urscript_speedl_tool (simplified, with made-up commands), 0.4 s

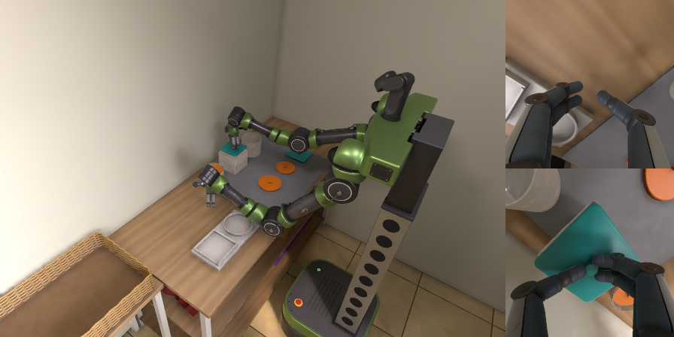R -57 1064 1514, 3 100 -7, 34 -7 -94, 8, tips 0 -13 128, 12 12 131, -12 13 131. L -143 1124 1134, 0 100 0, -1 0 100, 21, tips 0 20 145, 12 -18 146, -12 -18 146. Base. Camera 2009, 3 63 78, 100 -5 0

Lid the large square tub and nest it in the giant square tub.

right: speedl(in_tool([-0.001, -0.004, 0.066, 0.00, 0.00, 0.00]), a=5)
right: rq_move(255)
right: set_thumb([0.000, 0.000, 0.000])
right: set_index([0.000, 0.000, 0.000])
right: set_middle([0.000, 0.000, 0.000])
left: speedl(in_tool([0.000, 0.000, 0.000, 0.00, 0.00, 0.00]), a=5)
left: rq_move(213)
left: set_thumb([0.000, 0.000, 0.000])
left: set_index([0.000, 0.000, 0.000])
left: set_middle([0.000, 0.000, 0.000])
set_base([0.000, 0.000, 0.000])
